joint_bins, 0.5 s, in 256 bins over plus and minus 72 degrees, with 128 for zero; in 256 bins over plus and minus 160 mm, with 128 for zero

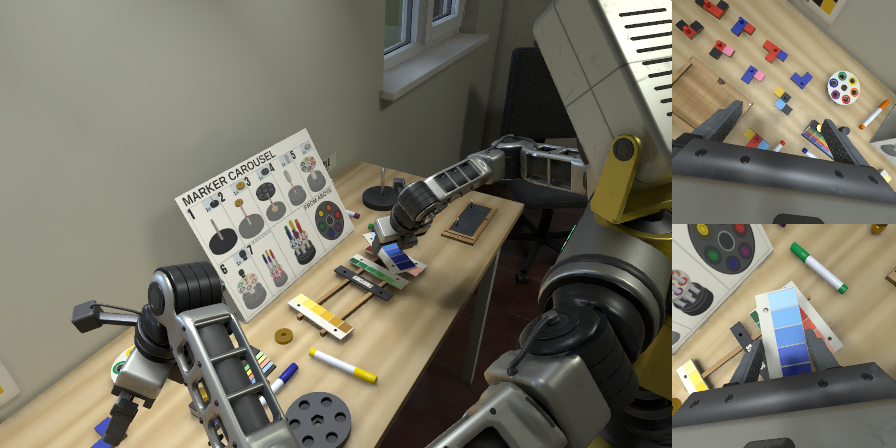R joints 74 30 -85 109 -134 101 106, 479 -129 90, 44 -26 -86, -52 -86 -1, 57. L joints 52 70 -31 99 -122 94 45, 491 478 222, 43 25 -87, 50 -87 0, 110. Torso joints 365. Base. Camera 46 621 732, 51 -66 -56, -80 -60 -3

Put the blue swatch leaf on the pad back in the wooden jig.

130 157 126 142 136 132 149 114 128 128 128 128 128 128 128 255 127 128 128 128
